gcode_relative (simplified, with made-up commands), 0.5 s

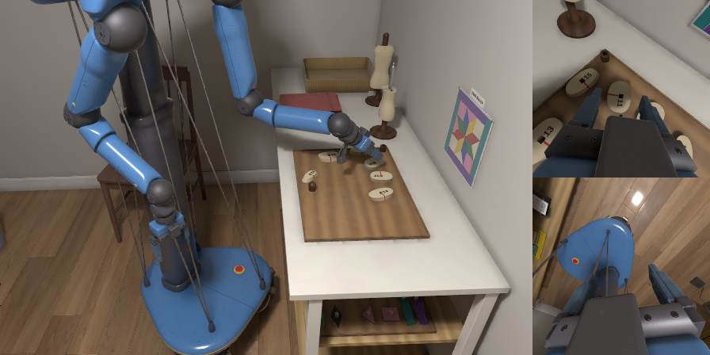R 92 -216 732, 0 0 -100, -27 -96 0, 94. L 529 389 873, 35 62 -71, 87 -49 0, 69. Base. Camera 835 -899 1683, -40 71 -58, 88 48 -3

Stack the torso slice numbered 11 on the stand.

T2 G91 G1 X10.7 Y19.2 Z-25.7 A0.0 B0.0 C0.0 S65.5
